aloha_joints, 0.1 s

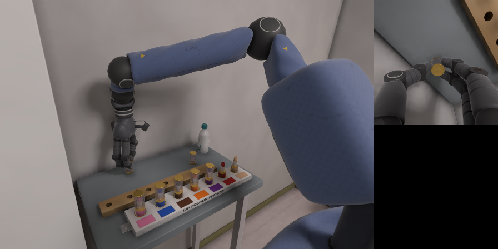R joints 135 2 -112 94 -66 43 35, 672 178 55, 0 0 -100, -84 54 0, 16, tips 0 -19 176, 15 20 178, -15 20 178. Torso joints 317. Base. Camera -24 258 469, 85 -39 -37, -41 -91 2
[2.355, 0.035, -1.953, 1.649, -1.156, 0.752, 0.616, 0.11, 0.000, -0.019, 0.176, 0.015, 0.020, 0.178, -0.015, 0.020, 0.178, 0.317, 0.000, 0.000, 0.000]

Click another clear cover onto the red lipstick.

[2.367, 0.036, -1.950, 1.642, -1.165, 0.768, 0.606, 0.01, 0.000, 0.000, 0.168, 0.015, 0.005, 0.172, -0.015, 0.004, 0.172, 0.317, 0.000, 0.000, 0.000]
